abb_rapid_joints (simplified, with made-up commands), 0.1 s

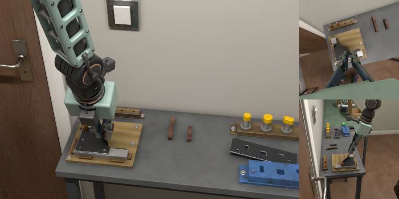R joints 8 34 21 130 3 0 -35, 463 135 83, 27 24 -93, 65 -76 0, 9. Torso joints 348. Camera 38 -542 829, 49 59 -64, 76 -65 -2
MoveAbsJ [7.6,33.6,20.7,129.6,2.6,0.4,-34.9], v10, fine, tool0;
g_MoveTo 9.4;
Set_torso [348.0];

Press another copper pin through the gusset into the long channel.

MoveAbsJ [9.0,34.2,21.2,131.4,1.9,-1.3,-35.4], v150, fine, tool0;
g_MoveTo 0.0;
